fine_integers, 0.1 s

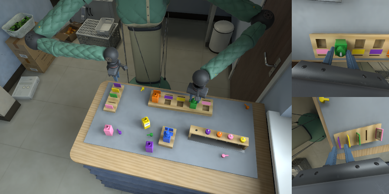R 496 -162 140, 0 0 -100, 98 -20 0, 24. L 655 334 112, 0 -1 -100, -41 -91 0, 37. Base. Camera 1351 107 1159, -56 -6 -82, -3 100 -5
49612,-16165,14040,24300,19865,-4,2366,65550,33386,11158,30682,-6536,83,3682,0,0,0

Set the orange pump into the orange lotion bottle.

49617,-16129,14039,24298,19863,-10,2366,65512,33418,11162,30706,-6644,-8,4183,1,2,-2
